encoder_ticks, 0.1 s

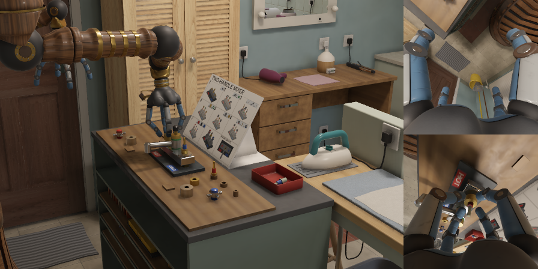R joints -4 87 -111 73 90 -81 92, 658 136 112, 1 -22 -98, 97 -24 6, 41, tips 0 -30 179, 30 0 179, 0 31 179, -31 0 179. L joints -73 -66 101 143 83 -115 122, 342 486 283, 0 0 -100, 0 -100 0, 195, tips 0 110 179, 110 0 179, 0 -110 179, -110 0 179. Torso joints 453. Base. Camera -133 -1830 884, 40 85 -35, 90 -43 -1
2007,3040,788,2881,3070,1124,3094,41,0,-30,179,30,0,179,0,31,179,-31,0,179,1219,1299,3195,3673,2991,735,3434,195,0,110,179,110,0,179,0,-110,179,-110,0,179,453,0,0,2048

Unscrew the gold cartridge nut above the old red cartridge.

2007,3043,786,2881,3076,1129,3347,41,0,-30,178,31,0,179,0,31,179,-30,0,179,1218,1298,3197,3673,2993,734,3434,195,0,110,179,110,0,179,0,-110,179,-110,0,179,452,0,0,2048
